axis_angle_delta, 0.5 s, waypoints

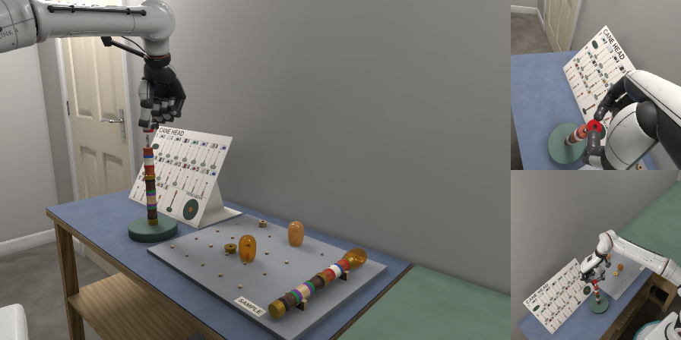R 525 281 297, -22 -4 -98, 58 80 -16, 10, tips 24 44 155, 25 85 157, 9 64 89, -15 61 79, -31 59 72. Base. Camera 220 -689 429, 54 80 -24, 83 -56 0

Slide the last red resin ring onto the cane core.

position: -0.3 0.2 -1.6; rotation: 0.81 0.19 0.56 0.1; gripper: 0.0; thumb: 0.2 0.7 -0.3; index: 0.1 -0.6 -0.3; middle: 0.0 0.0 0.0; ring: 0.0 -0.1 0.1; little: 0.1 -0.1 0.1
base: 0.0 0.0 0.0
